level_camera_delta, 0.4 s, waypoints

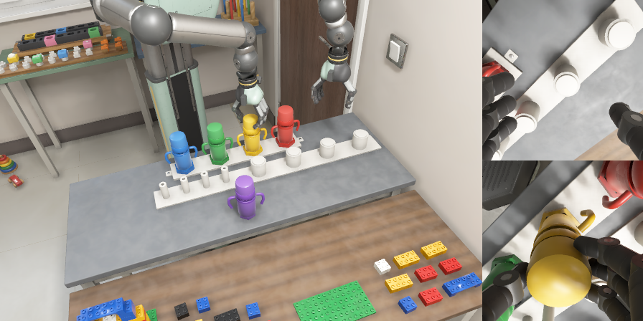R -22 784 1047, 2 100 -1, 94 -2 -35, 46, tips 0 -35 144, 23 19 145, 0 29 146, -23 20 145. L 255 719 1046, 1 100 0, 84 -1 -55, 85, tips 0 52 145, 23 -50 146, 0 -50 147, -23 -50 146. Base. Camera 933, -5 68 73, 100 7 0

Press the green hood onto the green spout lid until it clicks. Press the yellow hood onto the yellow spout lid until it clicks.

R499504500500500501485t500549476i500479492m500469489r500477491 L502502499500500500500t500500500i500500500m500500500r500500500 B500500500
